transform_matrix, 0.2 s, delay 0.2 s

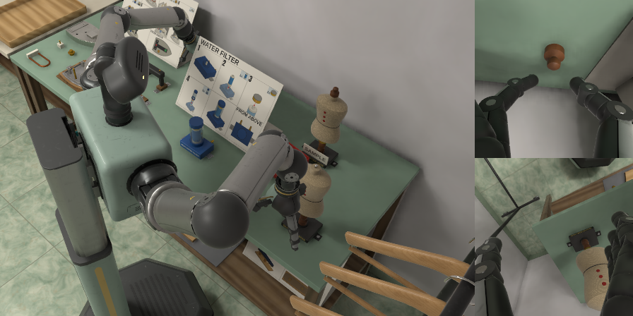R 345 -338 304, 0 1 -100, 0 100 1, 126, tips 0 -75 145, 23 74 147, 0 74 147, -23 74 147. L 605 701 61, 43 19 -88, -42 91 -1, 38, tips 0 29 145, 23 -103 129, 0 -27 147, -23 -103 129. Base. Camera -139 -916 1381, 34 57 -74, 88 -47 4
right matrix: -1.000 0.001 -0.004 0.345 0.001 1.000 0.005 -0.338 0.004 0.005 -1.000 0.304; gripper: 0.126; thumb: 0.000 -0.075 0.145; index: 0.023 0.074 0.147; middle: 0.000 0.074 0.147; ring: -0.023 0.074 0.147
left matrix: -0.799 -0.416 0.434 0.605 -0.370 0.909 0.191 0.701 -0.474 -0.008 -0.881 0.061; gripper: 0.038; thumb: 0.000 0.029 0.145; index: 0.023 -0.103 0.129; middle: 0.000 -0.027 0.147; ring: -0.023 -0.103 0.129
base: 0.000 0.000 0.000

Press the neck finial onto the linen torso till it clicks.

right matrix: -1.000 0.001 -0.005 0.345 0.001 1.000 0.006 -0.338 0.005 0.006 -1.000 0.304
left matrix: -0.803 -0.408 0.434 0.608 -0.359 0.913 0.193 0.701 -0.475 0.000 -0.880 0.035; gripper: 0.030; thumb: 0.000 0.025 0.145; index: 0.023 -0.102 0.129; middle: 0.000 -0.024 0.147; ring: -0.023 -0.102 0.129
